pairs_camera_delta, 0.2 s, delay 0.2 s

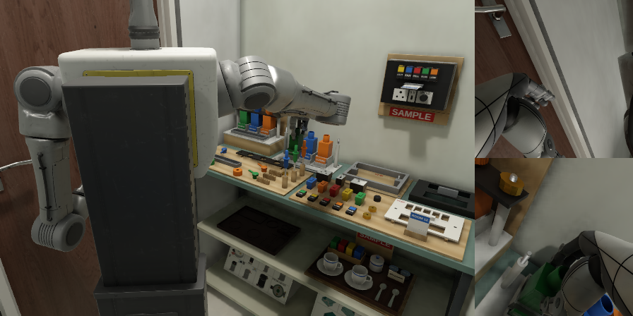R 283 -105 1531, -2 92 38, 63 -29 72, 41, tips 14 22 134, 27 79 136, 7 79 135, -11 46 60. L -528 -183 875, -32 -71 -63, 93 -35 -8, 104, tips 9 10 133, 25 -112 135, 6 -113 135, -11 -113 131. Base. Camera 612, 0 -92 -39

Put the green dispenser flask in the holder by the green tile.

R: position x=+0 y=+18 z=+6 rotation rx=+0.1 ry=+0.0 rz=+0.0 grip=-15 thumb thumb_x=+7 thumb_y=+56 thumb_z=-27 index index_x=-4 index_y=-32 index_z=-10 middle middle_x=-1 middle_y=-30 middle_z=-12 ring ring_x=+0 ring_y=+0 ring_z=+0 | L: position x=-1 y=+1 z=-1 | base forward=+0 left=+0 turn_left=+0.0
